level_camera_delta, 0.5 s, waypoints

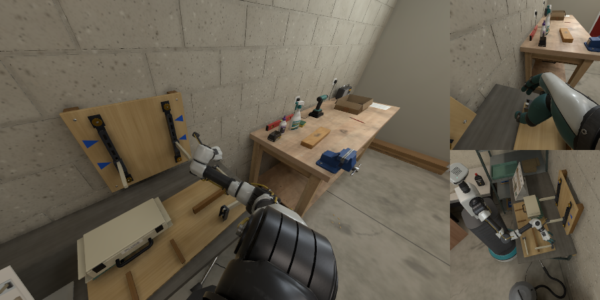R -87 536 683, -37 79 48, 80 0 60, 49, tips 15 15 124, 24 79 126, 6 79 125, -10 40 66, -21 39 60. Base. Head -60 36. Camera 707, 0 58 81, 100 0 0

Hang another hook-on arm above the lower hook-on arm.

R549564493500498501501t500500500i500500500m500500500r500500500l500500500 B500500500 E501500
